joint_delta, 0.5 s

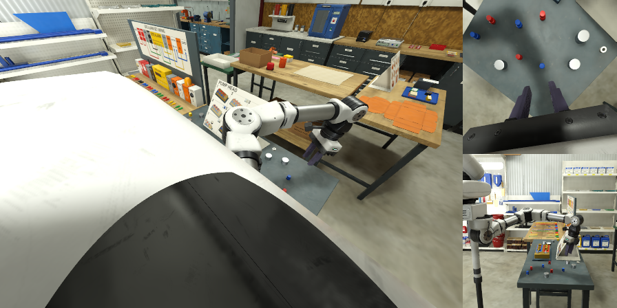R joints -59 103 93 88 79 101 7, 741 168 150, -19 14 -97, 58 81 0, 34. Torso joints 668. Base. Head 48 46. Camera 224 60 611, 47 52 -72, 75 -67 0

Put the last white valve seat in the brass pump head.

R508471546351624428980500 B500500500
